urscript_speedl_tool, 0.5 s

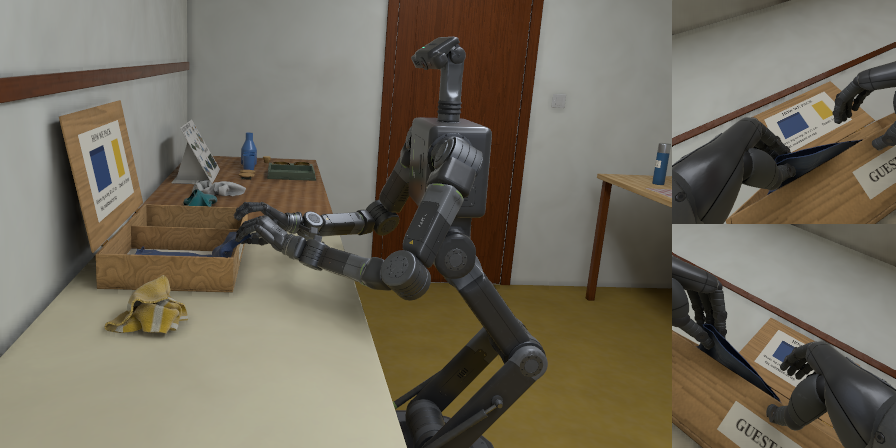R -248 509 1968, -82 41 -39, -37 -91 -18, 54, tips 15 12 124, 21 82 125, 4 82 126, -12 82 122, -27 82 109. L -233 501 1830, -85 40 33, 40 91 -8, 1, tips 15 -35 125, 22 -51 126, 3 -51 127, -13 -47 122, -28 -49 109. Base. Camera 1447, 1 24 97, 100 -5 0

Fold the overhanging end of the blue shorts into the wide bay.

speedl(in_tool([0.011, 0.000, -0.003, -0.02, 0.00, 0.00]), a=5) # right
rq_move(105) # right
set_thumb([0.000, 0.000, 0.000]) # right
set_index([0.000, 0.000, 0.000]) # right
set_middle([0.000, 0.000, 0.000]) # right
set_ring([0.000, 0.000, 0.000]) # right
set_little([0.000, 0.003, 0.000]) # right
speedl(in_tool([0.014, -0.010, -0.023, -0.02, 0.18, -0.14]), a=5) # left
rq_move(255) # left
set_thumb([0.000, 0.000, 0.000]) # left
set_index([0.000, 0.000, 0.000]) # left
set_middle([0.000, 0.000, 0.000]) # left
set_ring([0.000, 0.000, 0.000]) # left
set_little([0.000, 0.000, 0.000]) # left
set_base([0.000, 0.000, 0.000])
